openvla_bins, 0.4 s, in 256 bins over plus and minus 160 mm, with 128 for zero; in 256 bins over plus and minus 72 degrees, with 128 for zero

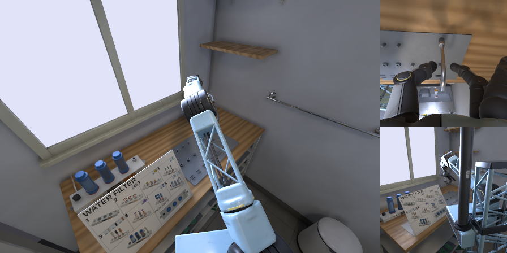R 93 -71 1109, 24 83 51, 70 -51 50, 30, tips 0 -28 176, 30 125 157, 0 26 178, -30 125 157. Base. Camera 1637, 0 -77 -64

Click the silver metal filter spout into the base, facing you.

128 128 128 128 128 128 39 128 132 128 128 128 128 128 125 128 128 128 128 128 128 128
